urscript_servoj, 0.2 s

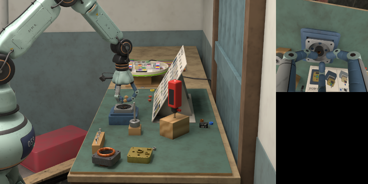R joints -34 37 98 -5 39 -30, 427 295 96, 1 1 -100, 39 92 1, 25, tips 0 -20 132, 18 10 133, -18 10 133. Torso joints 306. Base. Camera 616 -1493 693, -7 95 -29, 100 6 -2
servoj([-0.5946, 0.6517, 1.7157, -0.0849, 0.6845, -0.5172])
rq_move(211)
set_thumb([0.000, -0.020, 0.132])
set_index([0.018, 0.010, 0.133])
set_middle([-0.018, 0.010, 0.133])
set_torso([0.306])
set_base([0.000, 0.000, 0.0000])

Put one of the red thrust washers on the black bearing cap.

servoj([-0.5951, 0.6538, 1.7130, -0.0854, 0.6860, -0.5164])
rq_move(210)
set_thumb([0.000, -0.021, 0.133])
set_index([0.018, 0.010, 0.132])
set_base([0.001, 0.019, 0.0000])
